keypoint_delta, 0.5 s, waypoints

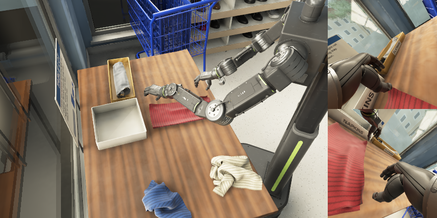R 179 1036 1109, -16 99 5, -94 -16 31, 46, tips 13 10 104, 18 69 105, 4 69 105, -11 69 102, -23 70 92. L -95 1033 1047, -32 92 23, 77 39 -51, 43, tips 13 -11 105, 18 -67 105, 3 -68 106, -11 -68 102, -23 -70 92. Base. Camera 1906, -2 74 68, 100 3 0

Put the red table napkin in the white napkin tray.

R408498490535495498520508431t500498500i500502500m500502500r500502500l500503500 L597491400567501495530531461t500503500i500497500m500497500r500497500l500497500 B500500500
